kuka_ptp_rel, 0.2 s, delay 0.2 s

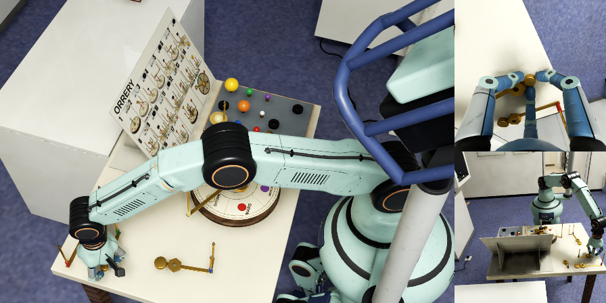R joints -29 61 61 -4 51 -5, 549 319 15, 0 1 -100, 80 59 1, 25, tips 0 -21 146, 18 10 146, -17 11 146. Torso joints 277. Base. Camera 113 698 1265, 19 -54 -82, -92 -38 4

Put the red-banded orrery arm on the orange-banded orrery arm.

PTP_REL {A1 -0.06, A2 -2.29, A3 0.62, A4 0.10, A5 1.67, A6 -0.59}
GRIP(26.6)
